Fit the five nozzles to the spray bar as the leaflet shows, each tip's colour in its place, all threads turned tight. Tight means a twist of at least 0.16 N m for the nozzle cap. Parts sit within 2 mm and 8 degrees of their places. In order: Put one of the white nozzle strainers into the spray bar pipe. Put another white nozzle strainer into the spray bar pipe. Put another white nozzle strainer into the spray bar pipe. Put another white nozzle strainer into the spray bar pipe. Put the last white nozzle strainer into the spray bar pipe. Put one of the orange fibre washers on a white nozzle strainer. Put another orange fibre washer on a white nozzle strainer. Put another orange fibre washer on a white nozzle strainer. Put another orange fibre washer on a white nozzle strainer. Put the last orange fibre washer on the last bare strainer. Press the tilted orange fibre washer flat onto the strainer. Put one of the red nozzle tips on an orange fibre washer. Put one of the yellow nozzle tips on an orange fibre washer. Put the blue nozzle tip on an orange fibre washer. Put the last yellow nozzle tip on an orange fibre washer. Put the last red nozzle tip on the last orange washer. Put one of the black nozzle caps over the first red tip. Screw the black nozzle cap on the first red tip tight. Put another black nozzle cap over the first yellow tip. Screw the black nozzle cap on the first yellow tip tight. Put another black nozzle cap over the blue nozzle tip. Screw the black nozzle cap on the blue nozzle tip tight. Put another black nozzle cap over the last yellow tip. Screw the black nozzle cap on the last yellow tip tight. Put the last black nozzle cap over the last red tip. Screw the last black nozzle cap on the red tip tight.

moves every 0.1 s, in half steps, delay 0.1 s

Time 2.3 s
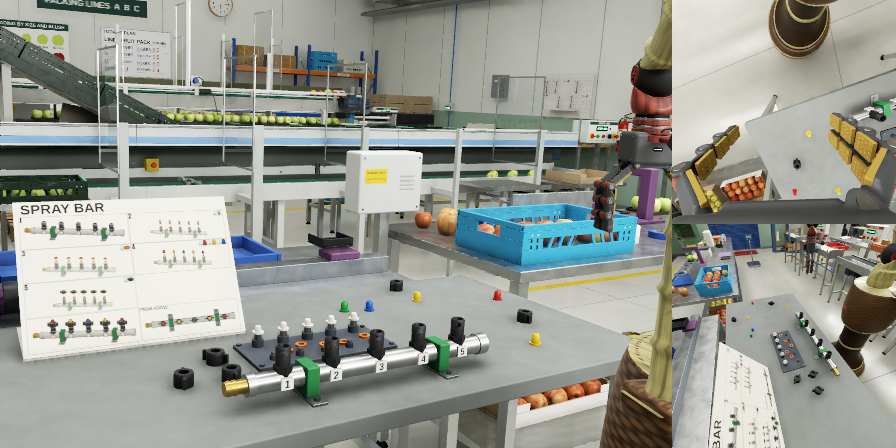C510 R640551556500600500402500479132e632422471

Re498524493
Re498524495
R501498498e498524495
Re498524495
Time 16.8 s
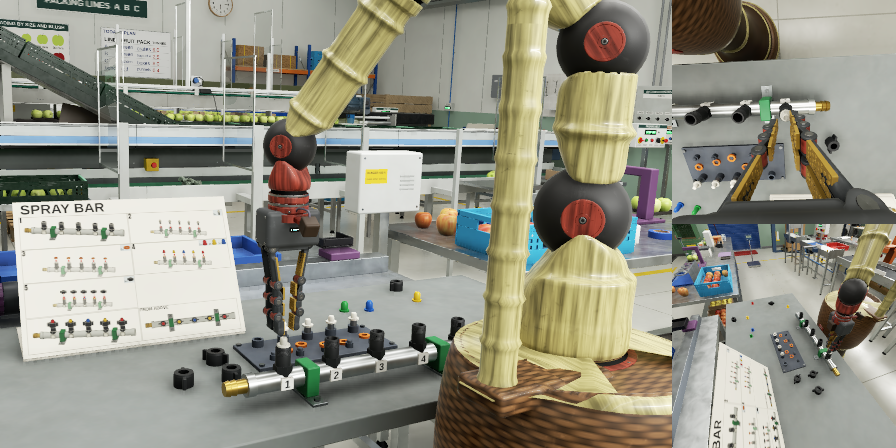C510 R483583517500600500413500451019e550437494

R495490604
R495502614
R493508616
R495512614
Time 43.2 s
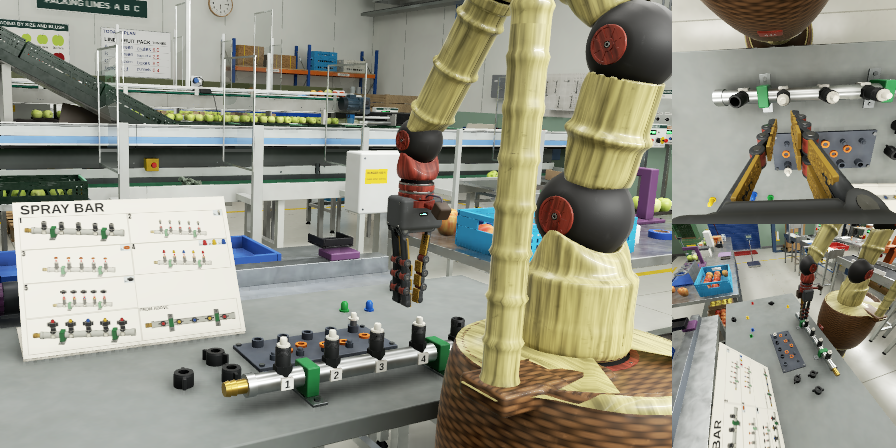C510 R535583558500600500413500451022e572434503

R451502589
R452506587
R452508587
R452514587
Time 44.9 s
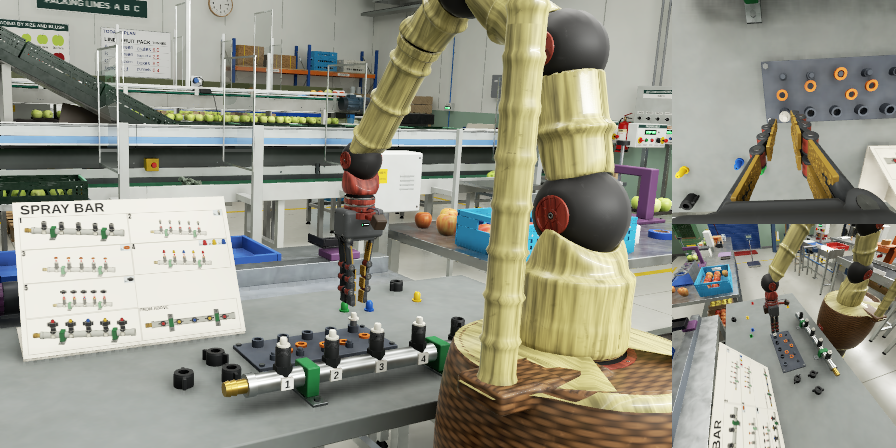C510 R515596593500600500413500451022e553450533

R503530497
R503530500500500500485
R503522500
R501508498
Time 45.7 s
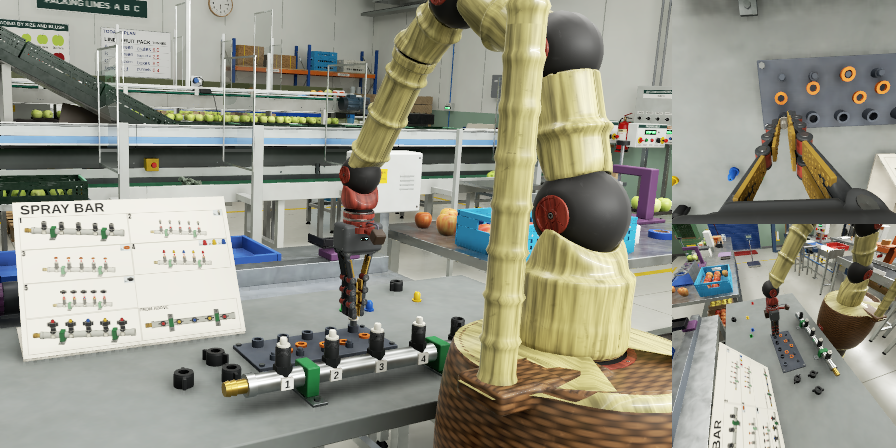C510 R514603593500600500413500451011e551454536

hold
R503498500500500500496
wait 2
R503480500
R505462497
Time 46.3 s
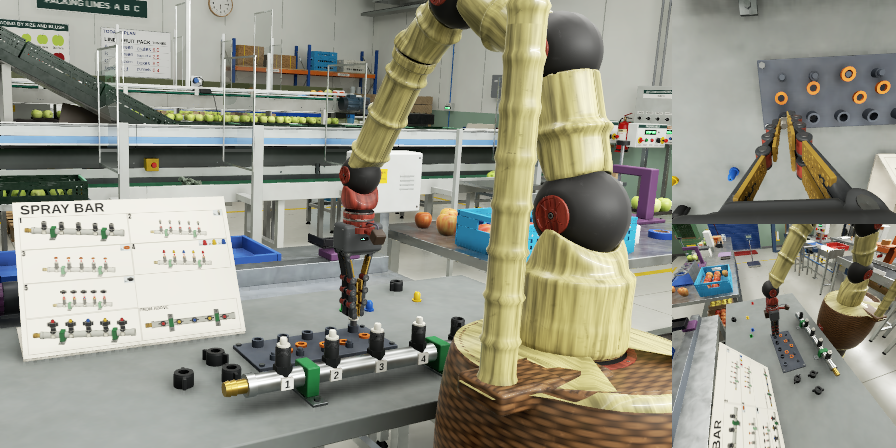C510 R514603593500600500413500451010e551453536

R523446485
R544442468
R563440454
R578444442
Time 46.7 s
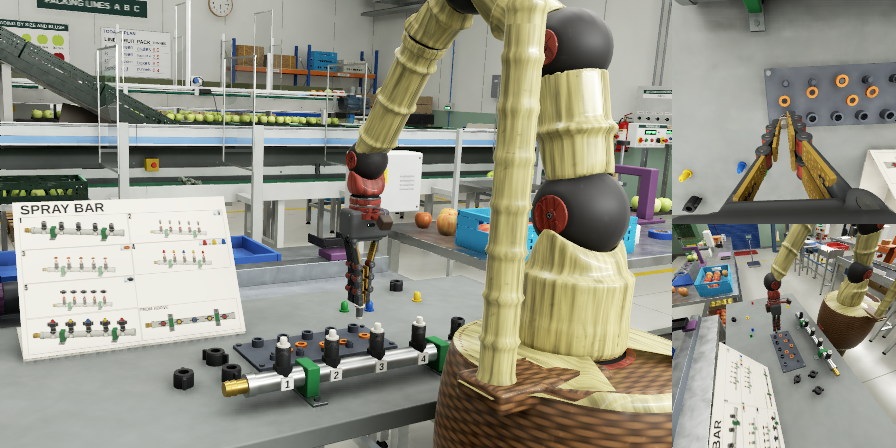C510 R520593589500600501413500451010e559444526

R585448437
R587452437
R587454437
R590456437
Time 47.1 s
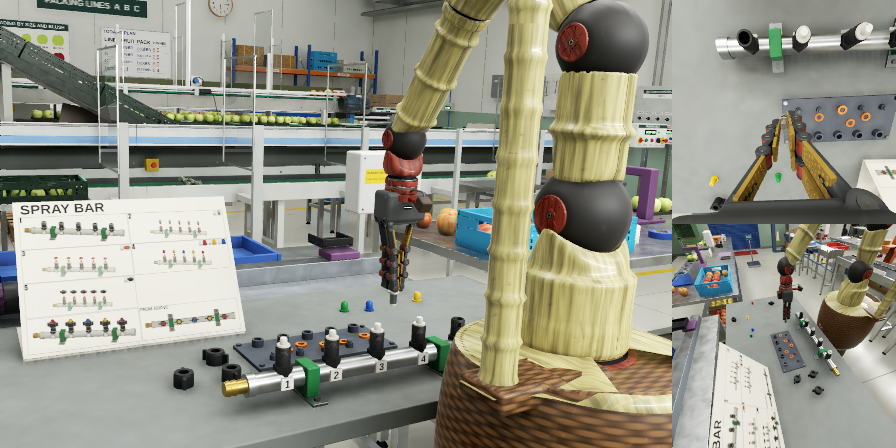C510 R538582575499600501413500451010e572435510

R590460437
R586466439
R570478449
R550494464
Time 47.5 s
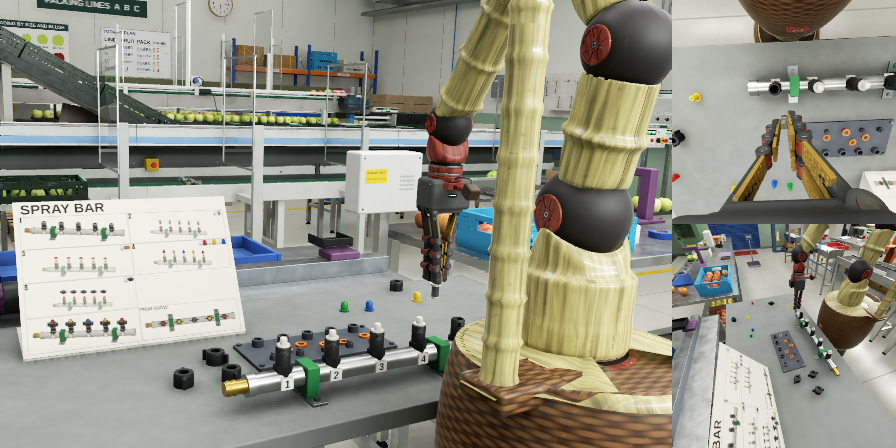C510 R556575562499600501413499451010e582430493

R527508483
R509516495498500499500
R503516500
R501510498
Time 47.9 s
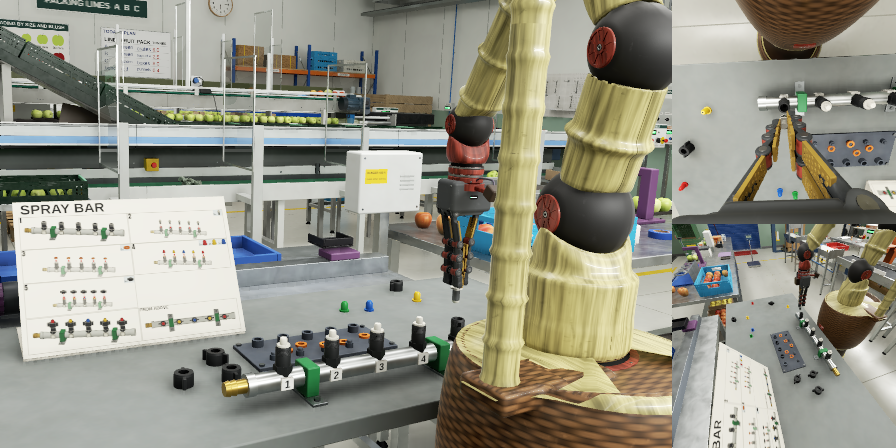C510 R560577559500600500413500451010e582431494

R503502497
hold
hold
hold
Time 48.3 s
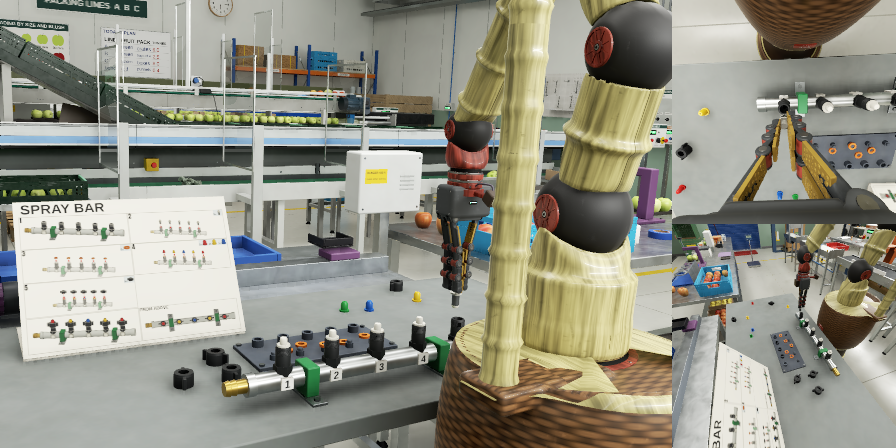C510 R560578559500600500413500451010e582431494

hold
hold
R504502495
R508506491
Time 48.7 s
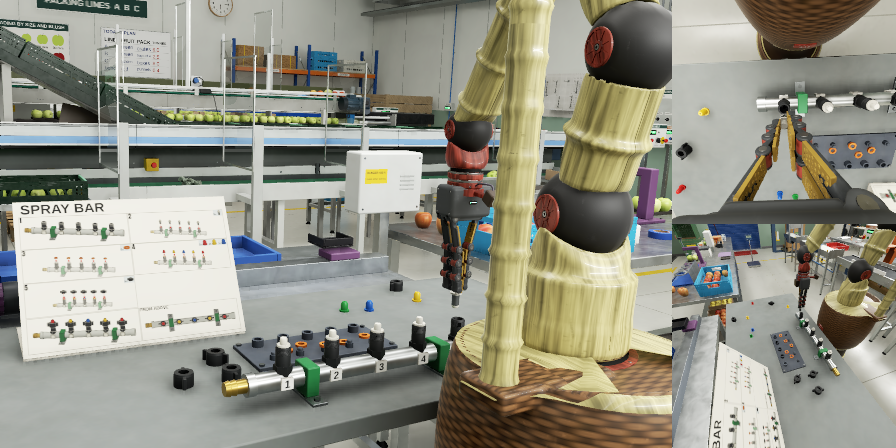C510 R560578559500600500413500451010e582431494

R510508488
R509510489
R506510492
R504510495
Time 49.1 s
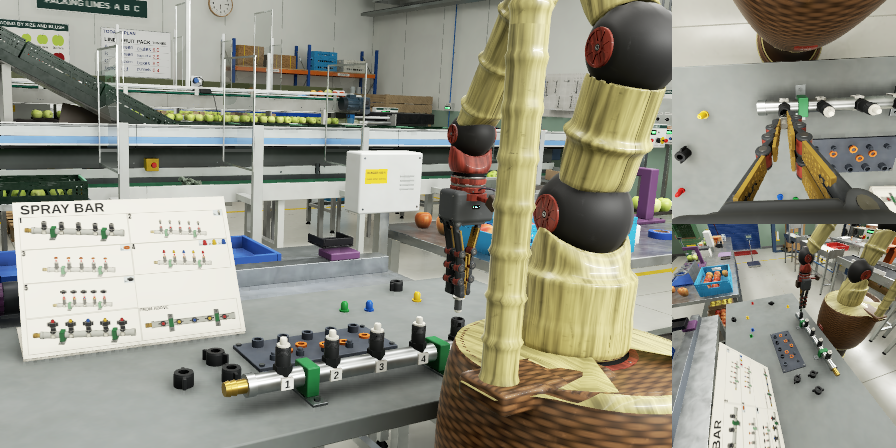C510 R562581557500600500413500451010e582431494

R503510497
R503512497
R501516498
R501520498
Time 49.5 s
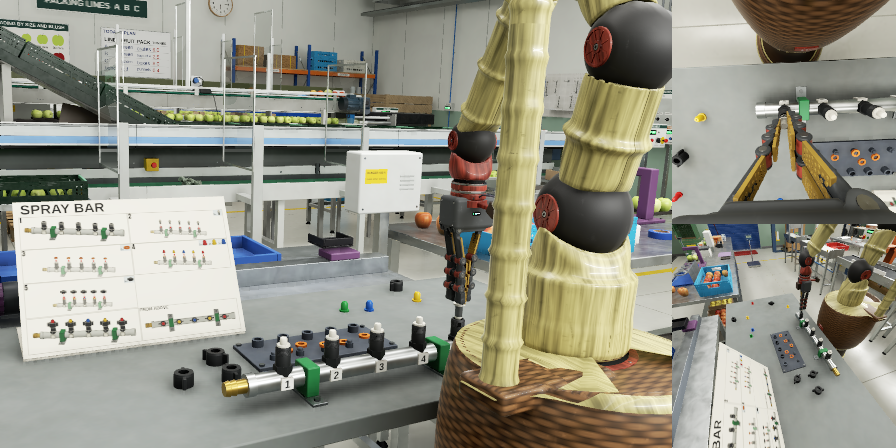C510 R562584556500600500413500451010e581432497

R503522500
R503522497
R501516498
R501508498
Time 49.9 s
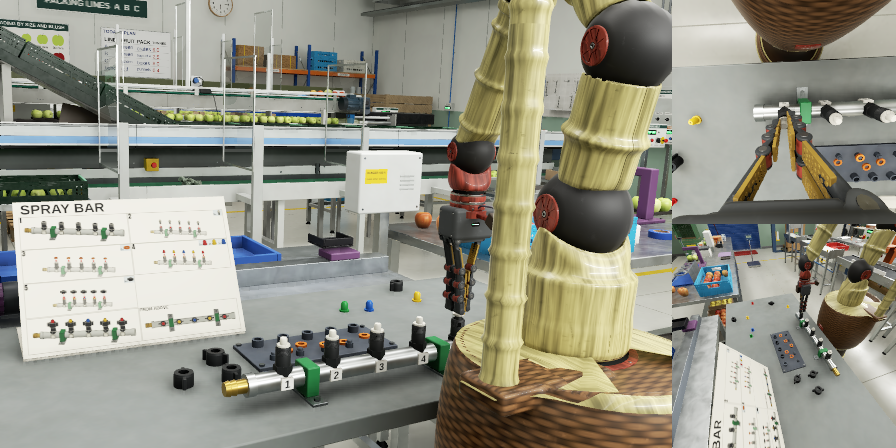C510 R562589556500600500413500451010e580434501

R503502500
hold
hold
R503500500500500500510
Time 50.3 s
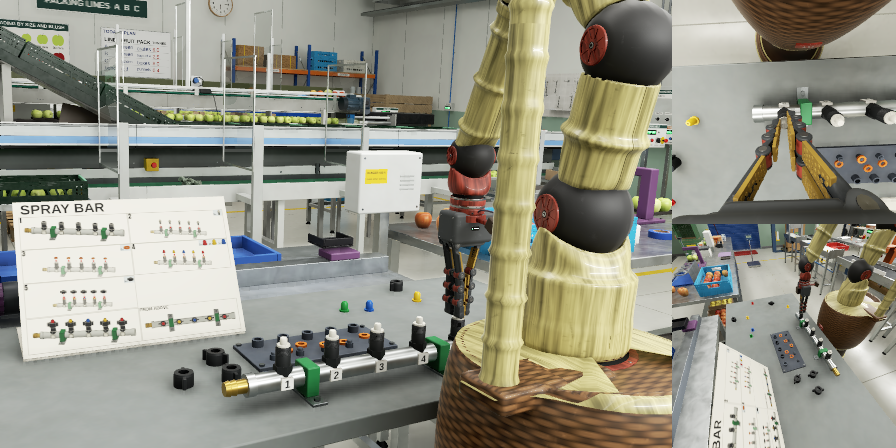C510 R562590557500600500413500451010e580434502

R501500498500500500509
hold
hold
R504498498
hold
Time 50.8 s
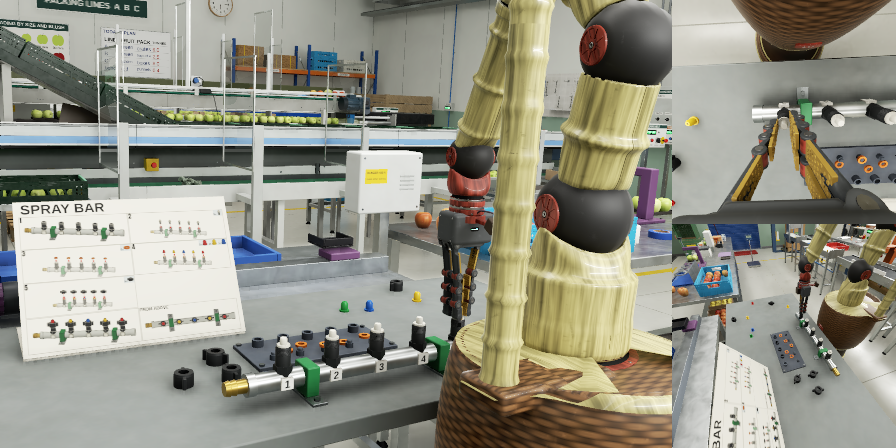C510 R562590557500600500413500451019e580434502

hold
hold
R500484500
R497470500500500500512
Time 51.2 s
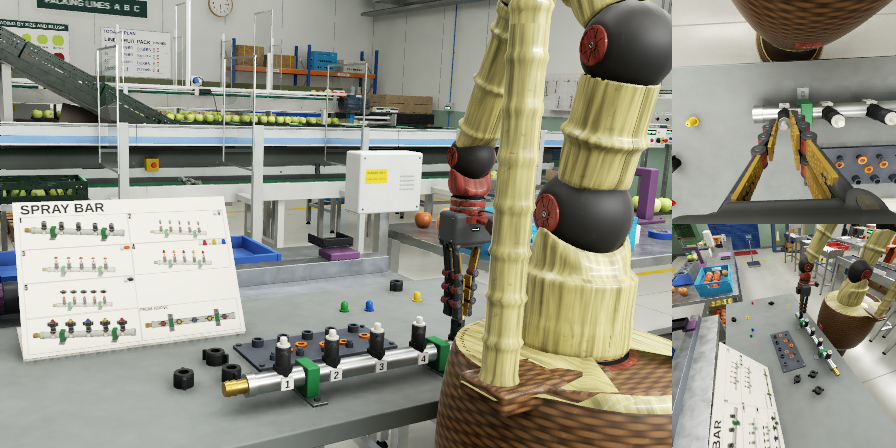C510 R562590556500600500413500451019e580434501

R482458500500502500500
R459458500500504500500
R426470502500506500500
R404486504500506500500
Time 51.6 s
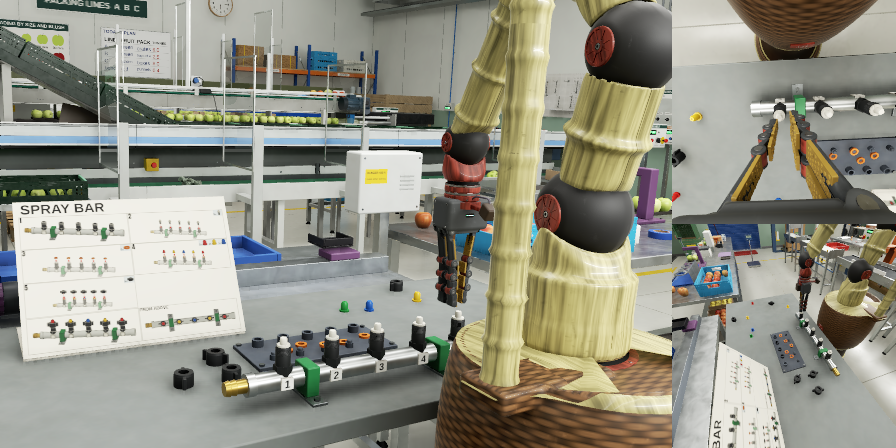C510 R555582557500600500412500453019e580432497

R393500505499508502500
R391506504499508502500
R392512503500508503500
R392514503499508504500
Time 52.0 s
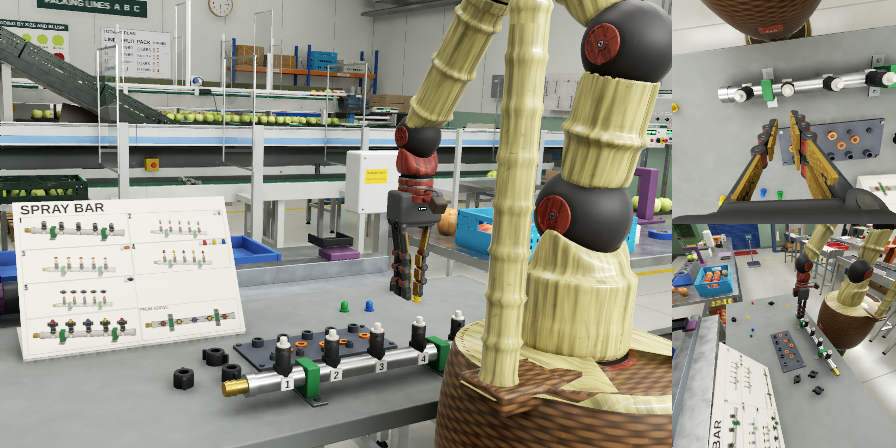C510 R533582558502600500409502458024e569434504

R392516503499508504500
R393520505500508503500
R394524504500508503500
R397526504499508504500
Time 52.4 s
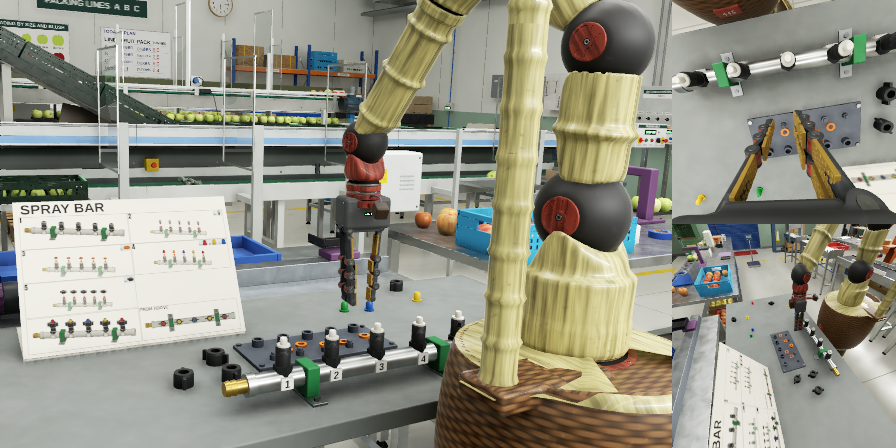C510 R509587559502600500407502464031e555440511

R397530504499508504500
R402536503500508503500
R421542502500506503500
R443546503500504503500
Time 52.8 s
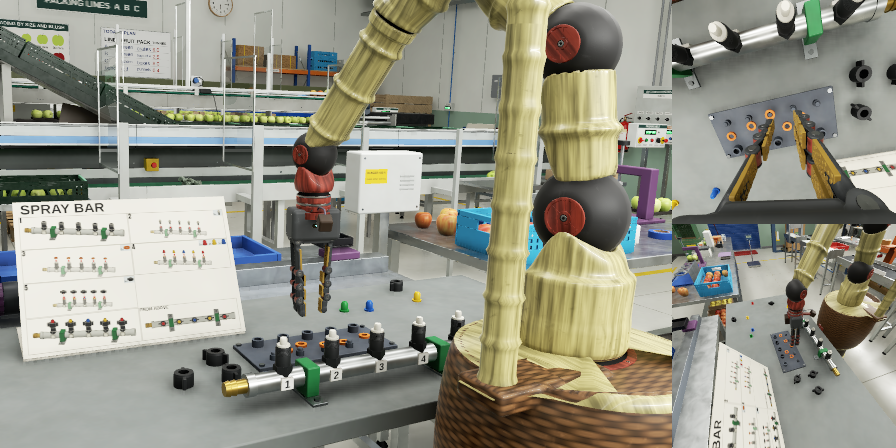C510 R488594560501600500405501469031e540448517

R473540501
R494532501
R503522500
R503514500
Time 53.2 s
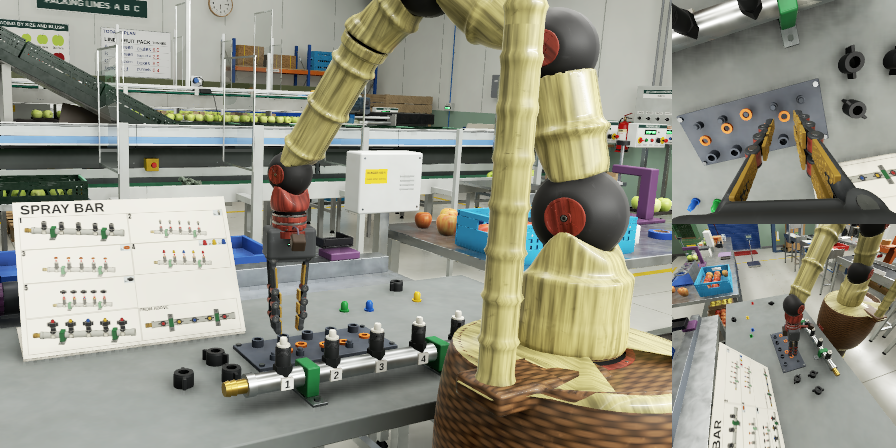C510 R482602560501600500405501470031e535453520

hold
hold
hold
hold
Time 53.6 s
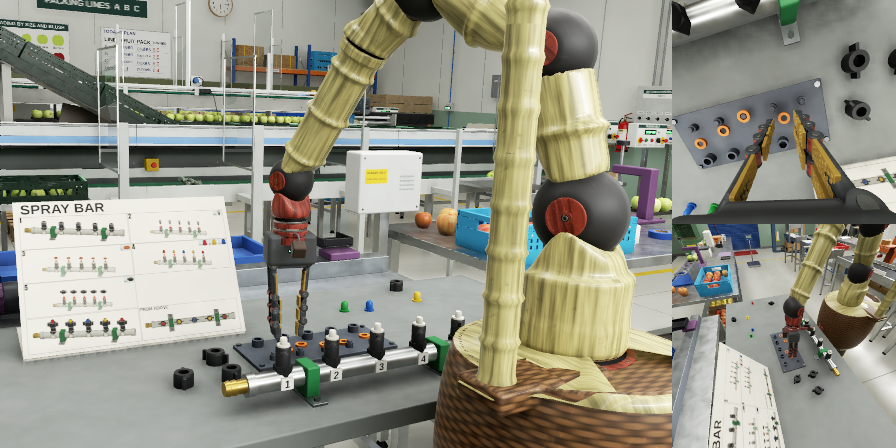C510 R482604560500600500405500470031e535453520

R504508498
R503522497
R503534497
R501536498
R503524500502500501500
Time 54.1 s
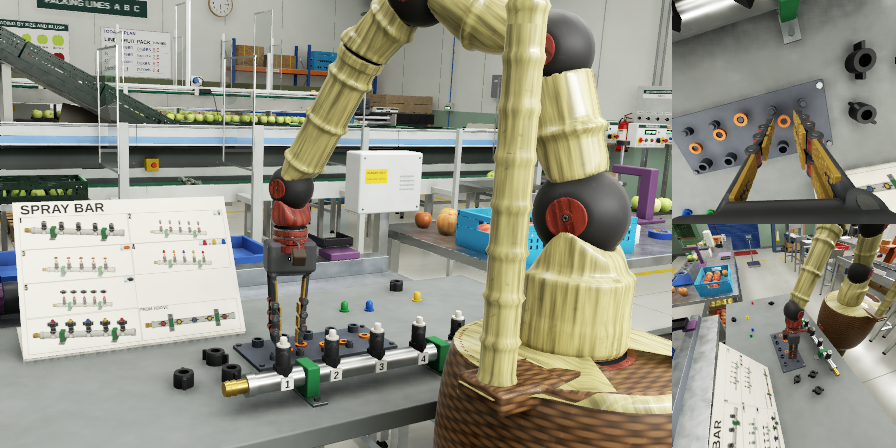C510 R482609560501600500405500470031e532457523

R503510500
hold
hold
R503500500500500500490
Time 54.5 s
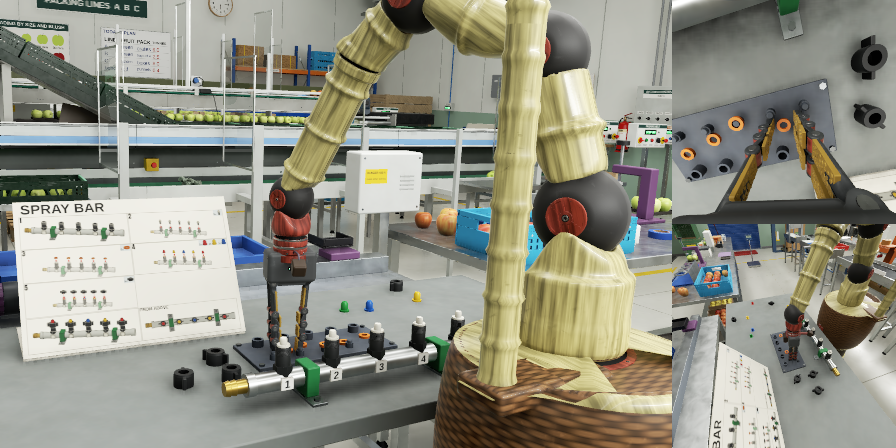C510 R482612560500600500405500470031e531458523

R503500500500500500490
R503500500500500500490
hold
hold
R503500500500500500490
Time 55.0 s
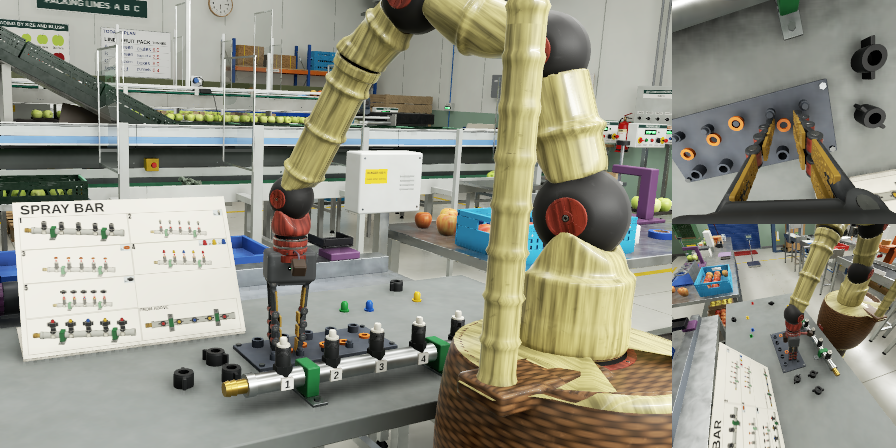C510 R482612560500600500405500470024e531458523

hold
hold
R504500498500500500494
hold
